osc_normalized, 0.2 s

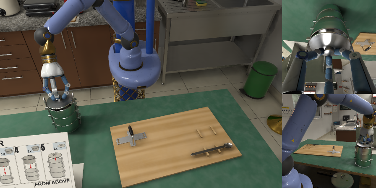R 486 -378 191, 50 3 -87, 35 91 23, 18, tips 0 -21 146, 18 13 146, -7 4 140. Base. Camera 1197 -156 800, -73 14 -67, 19 98 0

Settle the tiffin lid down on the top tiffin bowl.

[-0.002, 0.005, -0.026, 0.000, 0.000, 0.000, 0.96, 0.000, 0.000, 0.000, 0.000, 0.000, 0.000, 0.000, 0.000, 0.000, 0.000, 0.000, 0.000]
